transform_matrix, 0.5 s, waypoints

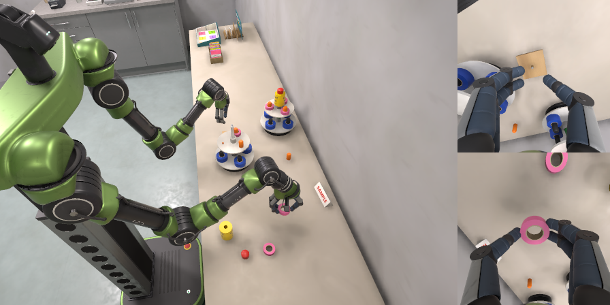R 652 -117 128, 0 -1 -100, -98 19 0, 37, tips 0 -27 145, 12 27 146, -12 28 147. L 483 456 132, 0 0 -100, 47 88 0, 30, tips 0 24 145, 12 -23 147, -12 -23 147. Base. Camera 438 -641 1044, 3 68 -73, 99 -13 -7
right matrix: -0.189 -0.982 0.003 0.652 -0.982 0.189 -0.009 -0.117 0.008 -0.005 -1.000 0.128; gripper: 0.037; thumb: 0.000 -0.027 0.145; index: 0.012 0.027 0.146; middle: -0.012 0.028 0.147
left matrix: -0.883 0.469 0.002 0.483 0.469 0.883 0.003 0.456 -0.001 0.003 -1.000 0.132; gripper: 0.030; thumb: 0.000 0.024 0.145; index: 0.012 -0.023 0.147; middle: -0.012 -0.023 0.147
base: 0.000 0.000 0.000

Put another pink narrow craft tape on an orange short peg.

right matrix: 0.002 -1.000 0.000 0.573 -1.000 -0.002 -0.002 0.063 0.002 0.000 -1.000 0.185; gripper: 0.023; thumb: 0.000 -0.018 0.142; index: 0.012 0.020 0.145; middle: -0.012 0.019 0.145
left matrix: -0.883 0.469 0.003 0.483 0.469 0.883 0.003 0.456 -0.001 0.004 -1.000 0.132; gripper: 0.029; thumb: 0.000 0.025 0.145
